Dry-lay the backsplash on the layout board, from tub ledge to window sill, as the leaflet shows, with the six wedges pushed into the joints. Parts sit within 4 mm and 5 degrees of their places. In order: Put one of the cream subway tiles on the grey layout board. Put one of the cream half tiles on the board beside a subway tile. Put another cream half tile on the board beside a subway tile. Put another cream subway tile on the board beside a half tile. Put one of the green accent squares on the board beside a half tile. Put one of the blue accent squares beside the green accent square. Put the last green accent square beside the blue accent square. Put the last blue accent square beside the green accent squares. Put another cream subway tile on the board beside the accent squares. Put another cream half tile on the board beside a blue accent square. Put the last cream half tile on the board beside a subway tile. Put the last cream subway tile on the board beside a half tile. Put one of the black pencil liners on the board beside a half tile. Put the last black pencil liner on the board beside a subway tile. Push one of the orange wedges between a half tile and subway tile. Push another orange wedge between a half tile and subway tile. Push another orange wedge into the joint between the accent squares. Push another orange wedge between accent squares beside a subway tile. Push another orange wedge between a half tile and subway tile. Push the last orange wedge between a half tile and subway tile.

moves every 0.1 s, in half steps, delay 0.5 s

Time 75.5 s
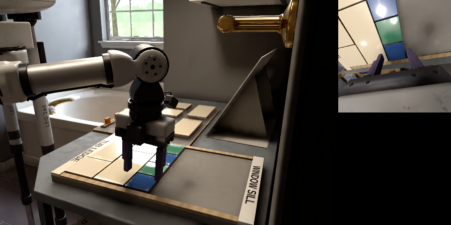C518 R487578375493600502591507460063e403529355

R536500609500500497504e569496537
R534500608500502497500
R534500608500502497504
R537500607500500497500
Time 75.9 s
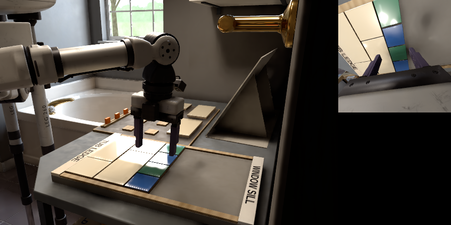C518 R494574395494600501591506460077e414524360

R537500607501500496503
R536500609501500496500
R534502605500500497503
R533510599500500497500
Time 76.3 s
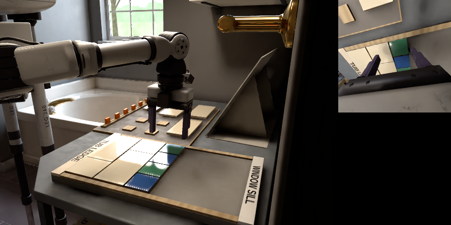C518 R502574421496600500591504459088e433522371

R528518588
R519524560500500497500
R509524529
R503516510
